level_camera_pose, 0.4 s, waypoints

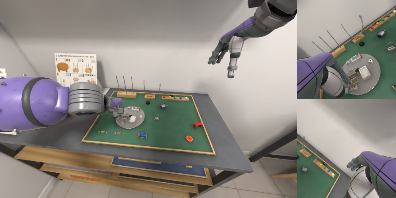R 247 128 335, 0 100 0, 0 0 100, 96, tips 15 -12 123, 21 106 124, 4 106 125, -13 107 122. L -132 349 297, 0 100 2, -8 2 -100, 0, tips 15 -40 124, 17 -51 125, 7 -44 66, -10 -41 58. Base. Head 0 39. Camera 428, 0 63 78, 100 0 0
R562532334500600500500500600096t500500500i500500500m500500500r500500500 L467587324500600502492502400000t500500500i500500500m500500500r500500500 B500500500 E500500

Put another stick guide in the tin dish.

L471594345500600506497506400000t502490496i501510496m500499497r499498498
